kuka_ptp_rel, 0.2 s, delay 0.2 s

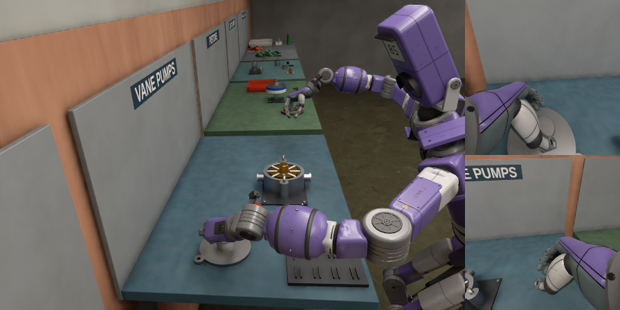R joints 128 79 -88 86 -70 53 -156, 573 -385 192, 11 57 -82, 98 -18 0, 14, tips 15 32 124, 23 61 125, 7 61 125, -10 41 66. L joints 95 61 -64 71 -74 42 -163, 653 332 63, 11 -63 -77, -99 -17 0, 65, tips 15 -7 124, 23 -87 126, 6 -86 125, -10 -40 66. Torso joints 370. Base. Camera 326 1105 698, 31 -85 -42, -95 -31 -6

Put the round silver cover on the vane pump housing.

R: GRIP(14.3)
L: PTP_REL {A1 -1.04, A2 -0.41, A3 0.21, A4 -0.57, A5 0.46, A6 -0.72, A7 -1.05}
L: GRIP(54.1)
L: SET_thumb({thumb_x 0.1, thumb_y -2.3, thumb_z 0.0})
L: SET_index({index_x 0.0, index_y 1.9, index_z 0.0})
L: SET_middle({middle_x -0.4, middle_y 1.2, middle_z 0.0})
